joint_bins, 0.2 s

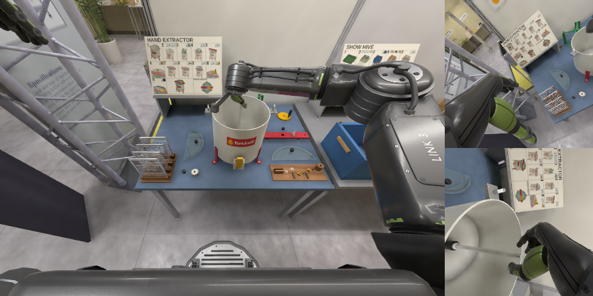R joints 102 17 -105 81 53 -68 34, 643 -78 1042, 31 -51 -81, 86 51 1, 22, tips 15 21 124, 15 72 125, 7 43 74, -10 41 66, -21 40 58. L joints 123 66 -66 98 91 -111 32, 396 362 1312, 0 0 -100, -100 0 0, 96, tips 15 12 123, 21 -106 124, 4 -106 125, -13 -107 122, -28 -104 102. Torso joints 432. Base. Camera 101 2 1397, 64 0 -77, 0 -100 0

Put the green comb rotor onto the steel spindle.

140 127 129 125 142 126 119 59 128 128 128 128 128 128 128 128 128 128 128 128 128 128 129 128 128 128 128 128 128 128 255 128 128 128 128 128 128 128 128 128 128 128 128 128 128 128 128 128 128 128
